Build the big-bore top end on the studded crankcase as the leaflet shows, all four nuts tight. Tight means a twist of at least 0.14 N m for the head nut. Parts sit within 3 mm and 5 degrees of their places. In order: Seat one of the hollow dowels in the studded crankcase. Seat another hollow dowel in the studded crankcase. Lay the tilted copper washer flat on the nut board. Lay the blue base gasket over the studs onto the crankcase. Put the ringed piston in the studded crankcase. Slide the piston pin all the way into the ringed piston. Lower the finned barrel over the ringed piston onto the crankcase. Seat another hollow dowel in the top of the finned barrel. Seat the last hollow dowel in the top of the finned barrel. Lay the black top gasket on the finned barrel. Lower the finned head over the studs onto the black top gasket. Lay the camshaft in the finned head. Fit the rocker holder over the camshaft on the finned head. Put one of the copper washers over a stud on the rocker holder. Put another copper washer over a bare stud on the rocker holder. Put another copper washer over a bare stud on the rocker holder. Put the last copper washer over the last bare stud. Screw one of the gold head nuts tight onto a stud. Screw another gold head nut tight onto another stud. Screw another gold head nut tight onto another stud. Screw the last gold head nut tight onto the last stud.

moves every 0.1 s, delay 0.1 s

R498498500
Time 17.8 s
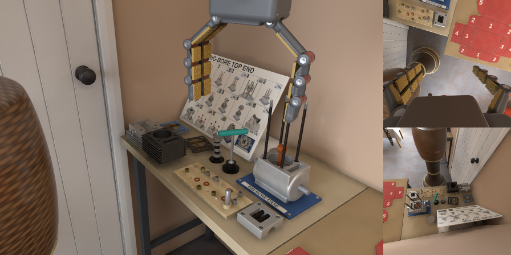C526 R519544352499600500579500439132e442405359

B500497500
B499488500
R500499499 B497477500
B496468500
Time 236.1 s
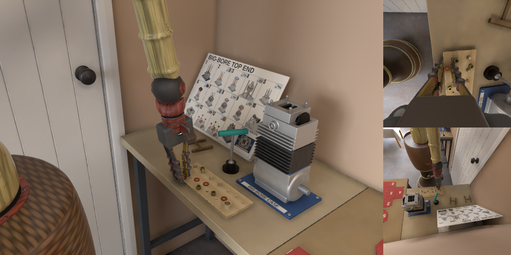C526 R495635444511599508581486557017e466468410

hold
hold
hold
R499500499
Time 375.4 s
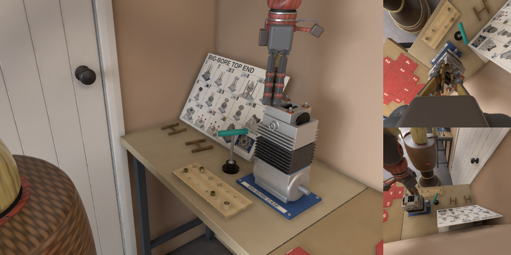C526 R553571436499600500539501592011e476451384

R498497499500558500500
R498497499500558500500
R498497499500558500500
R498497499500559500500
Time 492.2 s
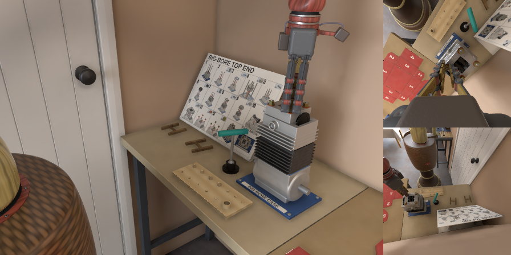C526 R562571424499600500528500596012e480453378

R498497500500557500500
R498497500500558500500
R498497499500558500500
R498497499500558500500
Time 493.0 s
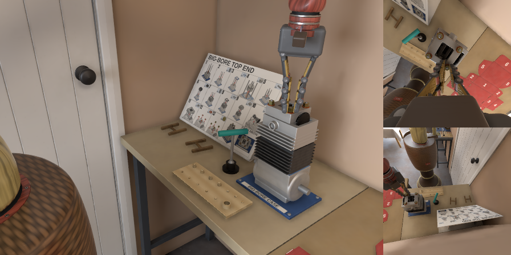C526 R562571424500600500590500457012e480453378

R497497499500558501500
R497497499500558501500
R497497500500558501500
R497497500500557500500
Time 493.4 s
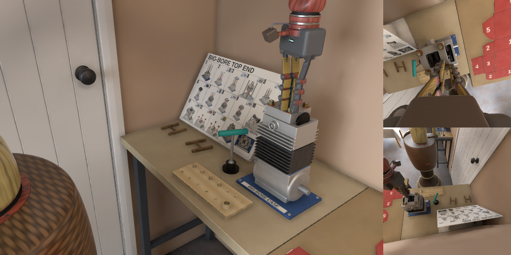C526 R562572424500600500525500403012e480453378

R497497500500557500500
R497497500500558501500
R497497500500558501500
R497497500500558500500
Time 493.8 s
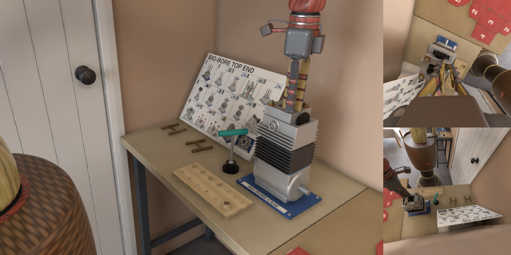C526 R562572424499600500434499425012e480453378

R497497500500558500500
R497497500500558500500
R497497501500557500500
R497497501500557500500
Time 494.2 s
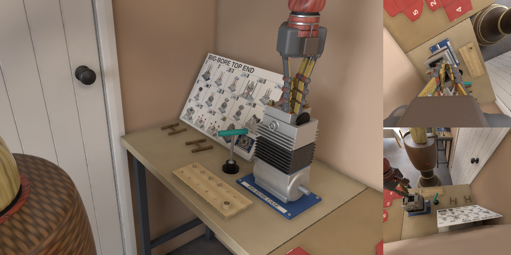C526 R562572424500600500400500503012e480453378

R497497501500558500500
R498497500500554500510
R498497500500533500506
R498497500500512500500
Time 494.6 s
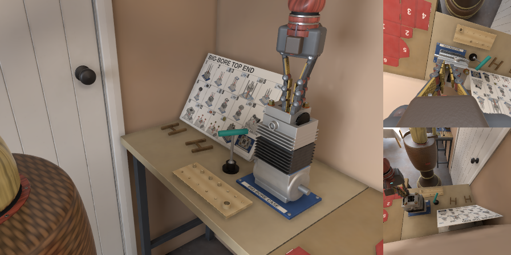C526 R562572424500600499427500568012e480453378

hold
hold
hold
R499499500500496500500
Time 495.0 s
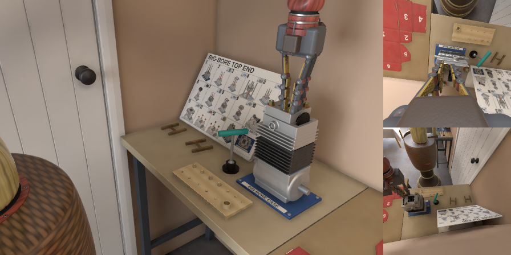C526 R561571424500600499428500569018e480453378

R498499500500476500500
R498498499500454500500
R498498499501444500500
R498498499501442500500
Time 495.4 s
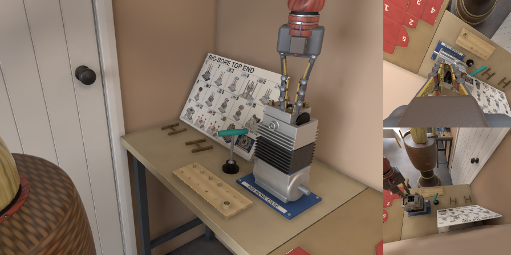C526 R562571424499600500405500530018e480453379

R498498499500442500500
R499498500500442500500
R499498500500442500500
R499498499500443500500
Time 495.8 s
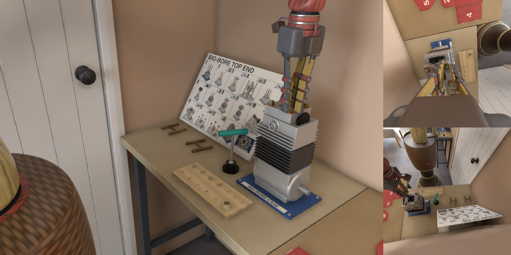C526 R562571424499600500416499446018e480453378

R498498499500443500500
R498498500500442500500
R498498500501442500500
R499498500501442500500
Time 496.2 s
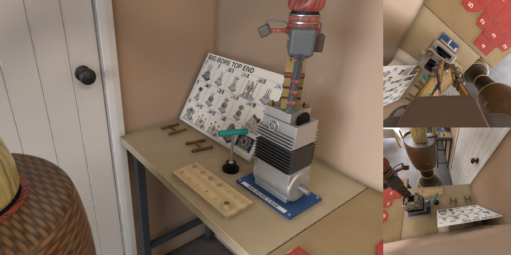C526 R561571424499600500488499401018e480453378

R499498499500442499500
R499498500500442499500
R498498500500443500500
R499498500500443500500
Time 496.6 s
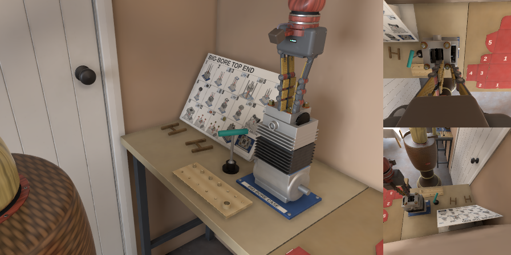C526 R562571424499600500575500434018e480453378

R499498500500442500500
R498498500500442500500
R498498500500442500500
R498498500500442499500
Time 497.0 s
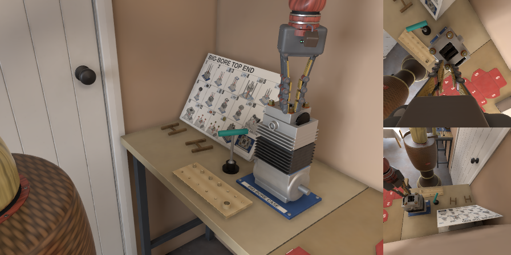C526 R562571424499600500600501505018e480454378

R499498500501443499500
R498498500500443500500
R498498499500442500500
R498498500500446500489
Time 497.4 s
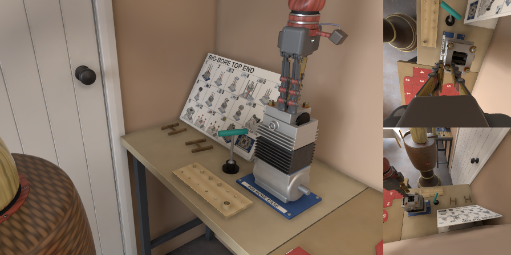C526 R562571424499600500551501586018e480453378

R498498500500467500500
R498498500500488500500
hold
hold
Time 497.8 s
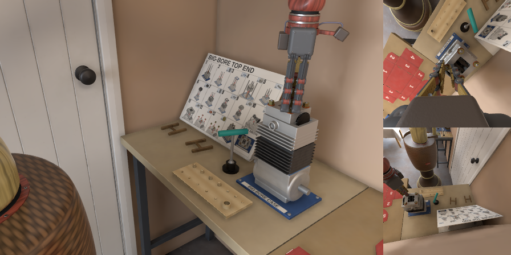C526 R562571424499600499523501597013e480453379

hold
hold
hold
R499498500500504500500
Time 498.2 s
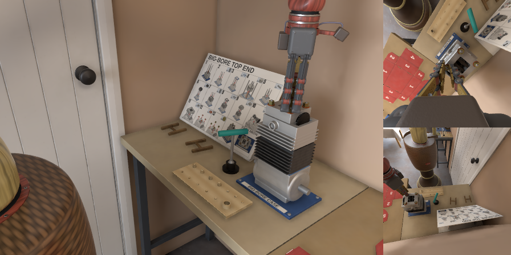C526 R562571424499600500524501597012e480453379

R499498500500524500500
R499498499500546500500
R499498499500556500500
R499498499500557500500
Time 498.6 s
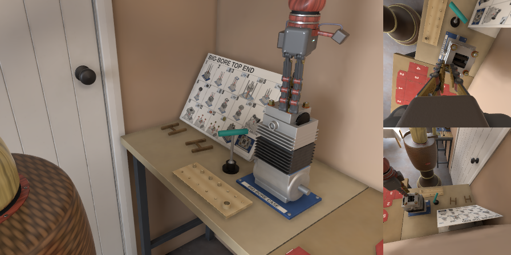C526 R562571424499600500565501576012e480454378

R498498499500558500500
R498498499499558500500
R498498498499557500500
R497498498500557500500
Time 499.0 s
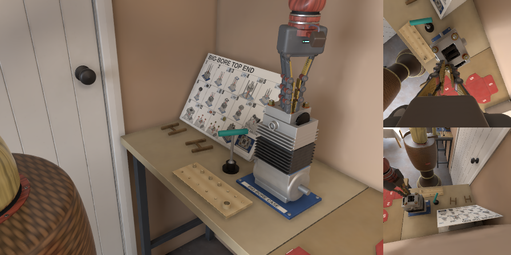C526 R562571424500600500600500499012e480453378

R497498498500558500500
R497498498500558501500
R497498499499558501500
R496498499499558501500
